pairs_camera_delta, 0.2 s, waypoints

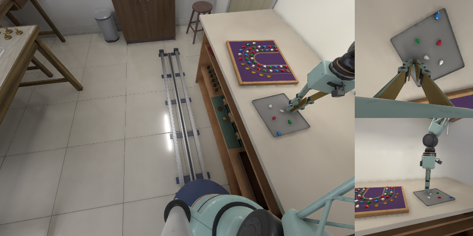R 584 -55 705, 0 47 88, -94 -31 17, 11. Base. Camera 625, 0 -47 -88

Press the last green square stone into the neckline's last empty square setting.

position x=+0 y=+0 z=+0 rotation rx=+0.1 ry=+0.1 rz=+0.0 grip=-11 | base forward=+0 left=+0 turn_left=+0.0
